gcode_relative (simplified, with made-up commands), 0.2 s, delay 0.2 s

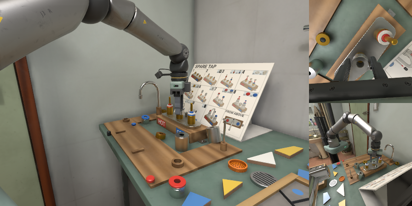R 705 -29 89, 0 0 -100, 97 26 0, 45. Base. Camera 76 -345 285, 80 56 -23, 56 -82 -4

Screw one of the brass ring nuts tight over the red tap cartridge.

G91 G1 X-1.2 Y-0.2 Z12.0
